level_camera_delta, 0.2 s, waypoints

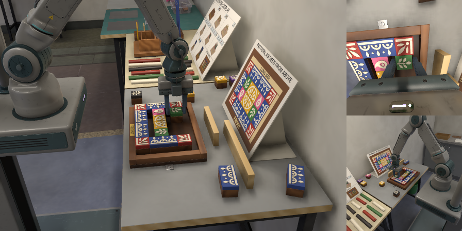R -7 589 1013, 0 100 0, 99 0 11, 45. Base. Camera 640, -1 52 86, 100 3 0

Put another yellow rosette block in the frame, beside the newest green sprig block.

R500481501 B500500500
